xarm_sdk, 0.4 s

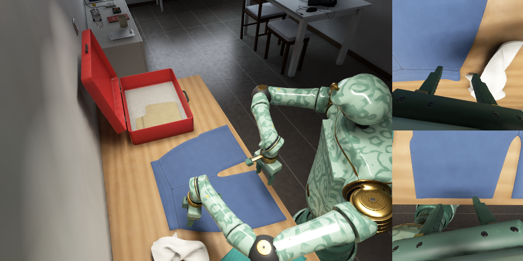R 339 -17 133, -1 1 -100, 69 -72 -1, 61. L 617 194 93, 22 2 -97, -16 99 -1, 61. Base. Camera 446 701 1080, 17 -70 -70, -98 -20 -4
right.set_servo_cartesian([338.5, -17.0, 133.4, -179.4, 0.1, 43.6])
right.set_gripper_position(471)
left.set_servo_cartesian([616.9, 194.5, 92.7, -179.2, 13.0, -170.4])
left.set_gripper_position(472)
base.move(0.0, 0.0, 0.0)

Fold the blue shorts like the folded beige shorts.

right.set_servo_cartesian([314.6, 41.6, 130.0, -179.5, 0.2, 28.3])
right.set_gripper_position(425)
left.set_servo_cartesian([620.0, 179.0, 91.2, -179.0, 14.8, -169.1])
left.set_gripper_position(425)
base.move(0.0, 0.1, 0.0)
